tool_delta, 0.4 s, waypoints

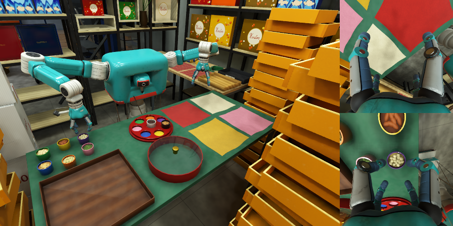R -421 556 742, 1 100 1, 33 -1 94, 62, tips 0 -38 123, 37 0 123, 0 38 123, -38 0 123. L 222 438 1143, 0 100 1, -81 0 -59, 126, tips 0 73 123, 73 0 123, 0 -73 123, -73 0 123. Base. Camera 648, 2 52 85, 100 -4 0

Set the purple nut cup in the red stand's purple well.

R503498509500500500499t500500500i500500500m500500500r500500500 B500500500
